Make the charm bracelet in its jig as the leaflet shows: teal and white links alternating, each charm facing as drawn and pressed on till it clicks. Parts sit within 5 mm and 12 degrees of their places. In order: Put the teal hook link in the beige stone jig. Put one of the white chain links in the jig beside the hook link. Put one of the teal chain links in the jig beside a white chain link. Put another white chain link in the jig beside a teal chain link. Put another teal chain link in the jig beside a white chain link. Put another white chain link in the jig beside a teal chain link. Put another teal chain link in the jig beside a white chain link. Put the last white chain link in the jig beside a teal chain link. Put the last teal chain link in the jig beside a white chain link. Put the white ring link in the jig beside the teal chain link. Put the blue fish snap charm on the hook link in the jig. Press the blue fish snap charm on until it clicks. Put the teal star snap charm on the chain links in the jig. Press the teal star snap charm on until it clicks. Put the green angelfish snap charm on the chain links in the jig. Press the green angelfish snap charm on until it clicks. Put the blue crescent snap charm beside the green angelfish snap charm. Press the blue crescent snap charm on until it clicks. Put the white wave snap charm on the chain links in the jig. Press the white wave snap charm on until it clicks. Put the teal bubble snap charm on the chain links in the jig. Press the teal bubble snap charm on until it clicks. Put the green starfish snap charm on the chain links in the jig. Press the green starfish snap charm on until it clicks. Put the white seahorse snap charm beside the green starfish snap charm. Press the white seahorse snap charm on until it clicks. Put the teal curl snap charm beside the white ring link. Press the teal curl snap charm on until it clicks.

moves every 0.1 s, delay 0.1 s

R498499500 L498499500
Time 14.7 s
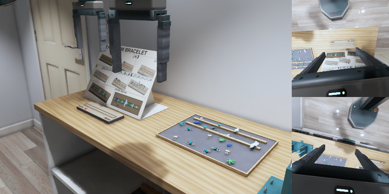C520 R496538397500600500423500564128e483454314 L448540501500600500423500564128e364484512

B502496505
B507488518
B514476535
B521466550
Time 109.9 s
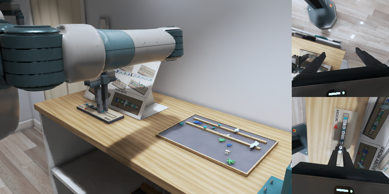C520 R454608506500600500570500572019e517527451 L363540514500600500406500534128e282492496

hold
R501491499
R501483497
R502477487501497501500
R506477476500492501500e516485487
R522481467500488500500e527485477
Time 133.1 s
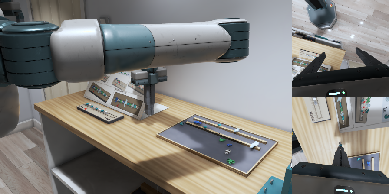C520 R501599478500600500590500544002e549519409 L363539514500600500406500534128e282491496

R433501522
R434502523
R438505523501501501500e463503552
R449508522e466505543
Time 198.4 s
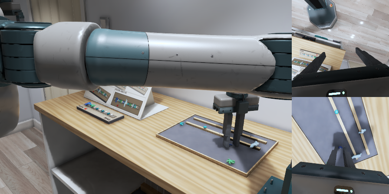C520 R570609433500600500598500519024e555522351 L363539514500600500406500534128e282490496

hold
R499499499500500500476
hold
hold
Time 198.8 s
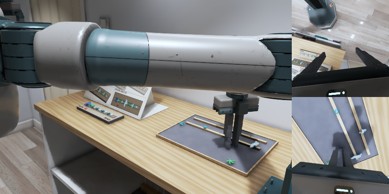C520 R570609433500600500598500519016e555522351 L363539514500600500406500534128e282490496

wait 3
R499490500
R496482500
R486475502
R472475506500499500500e501493503 Le502500501
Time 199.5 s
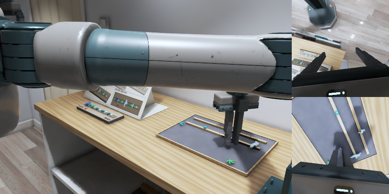C520 R570606433500600500598500519016e555522351 L363539514500600500406500534128e282490496

R457480515500497500500
R446486525500496500500
R440491531500496500500
R439494535500496500500
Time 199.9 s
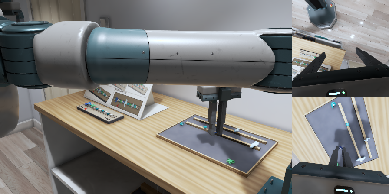C520 R555600439501600500597499522016e556520353 L363539514500600500406500534128e282490496

R439496536500495501500e503497549
R439496536500495501500e501497553
R439496537500496501500e497496555
R440497537500496500500e495496559
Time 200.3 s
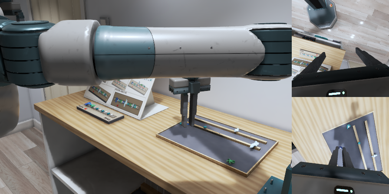C520 R534598452500600500596500528016e557519369 L363539514500600500406500534128e282490496

R440498537500496500500
R440498538500495500500
R440498538501496501500
R441498538501496501500
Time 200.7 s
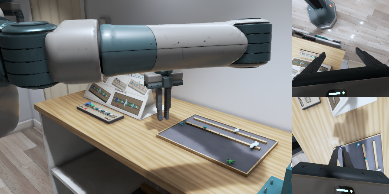C520 R514598466501600499595500533016e555518390 L363539514500600500406500534128e282490496

R441498538501496501500e478499562
R441499538500495500500
R441499538500495500500
R441499538500496500500
